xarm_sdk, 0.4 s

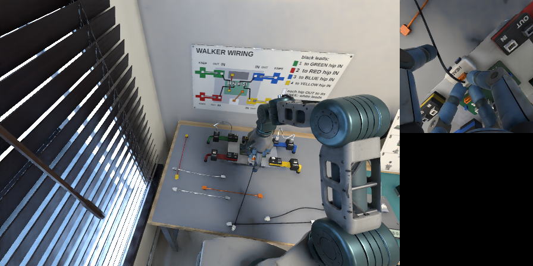R 544 28 104, 1 -1 -100, 100 4 1, 70, tips 0 -71 157, 14 0 159, 0 18 157, -13 0 159. Base. Camera 17 178 806, 65 13 -75, 19 -98 0
arm.set_servo_cartesian([543.9, 27.7, 103.5, 179.5, 0.5, 92.3])
arm.set_gripper_position(370)
arm.move_thumb(0.0, -70.6, 157.4)
arm.move_index(13.7, 0.0, 158.8)
arm.move_middle(0.0, 18.1, 157.3)
arm.move_ring(-13.3, 0.0, 158.9)
base.move(0.0, 0.0, 0.0)

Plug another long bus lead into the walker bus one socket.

arm.set_servo_cartesian([536.2, 27.6, 120.6, 179.8, 0.5, 92.4])
arm.set_gripper_position(369)
arm.move_index(0.5, 0.0, 151.9)
arm.move_middle(0.0, 17.9, 157.2)
arm.move_ring(-0.2, 0.0, 152.4)
base.move(-0.1, 0.0, 0.0)
